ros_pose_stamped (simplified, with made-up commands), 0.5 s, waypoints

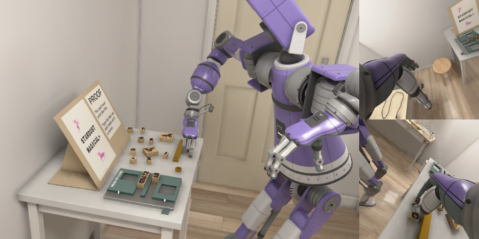R 228 -316 30, 0 0 -100, 42 91 0, 16, tips 15 25 125, 15 68 126, 6 43 74, -10 41 66. L 269 359 363, 0 0 -100, -98 17 0, 96, tips 15 12 123, 21 -106 124, 4 -106 125, -13 -107 122. Base. Camera 746 893 747, -32 -86 -40, -94 32 8
right_pose: {position: {x: 0.2279, y: -0.3162, z: 0.0300}, orientation: {x: -0.214, y: -0.977, z: -0.002, w: 0.001}}
right_gripper: {position: 0.0157}
right_thumb: {thumb_x: 0.0149, thumb_y: 0.0251, thumb_z: 0.1247}
right_index: {index_x: 0.0151, index_y: 0.0683, index_z: 0.1260}
right_middle: {middle_x: 0.0064, middle_y: 0.0432, middle_z: 0.0742}
right_ring: {ring_x: -0.0102, ring_y: 0.0406, ring_z: 0.0658}
left_pose: {position: {x: 0.2691, y: 0.3589, z: 0.3629}, orientation: {x: -0.643, y: 0.766, z: 0.000, w: 0.002}}
left_gripper: {position: 0.0960}
left_thumb: {thumb_x: 0.0151, thumb_y: 0.0120, thumb_z: 0.1231}
left_index: {index_x: 0.0211, index_y: -0.1057, index_z: 0.1242}
left_middle: {middle_x: 0.0040, middle_y: -0.1062, middle_z: 0.1253}
left_ring: {ring_x: -0.0125, ring_y: -0.1069, ring_z: 0.1215}
base: {forward: 0.0000, left: 0.0000, turn_left: 0.000}

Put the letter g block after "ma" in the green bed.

right_pose: {position: {x: 0.2278, y: -0.3152, z: 0.0250}, orientation: {x: -0.214, y: -0.977, z: -0.001, w: 0.000}}
right_gripper: {position: 0.0000}
right_thumb: {thumb_x: 0.0158, thumb_y: 0.0364, thumb_z: 0.1222}
right_index: {index_x: 0.0170, index_y: 0.0540, index_z: 0.1227}
right_middle: {middle_x: 0.0064, middle_y: 0.0433, middle_z: 0.0713}
right_ring: {ring_x: -0.0102, ring_y: 0.0406, ring_z: 0.0638}
left_pose: {position: {x: 0.2688, y: 0.3589, z: 0.3629}, orientation: {x: -0.643, y: 0.766, z: 0.000, w: 0.002}}
left_index: {index_x: 0.0211, index_y: -0.1056, index_z: 0.1242}
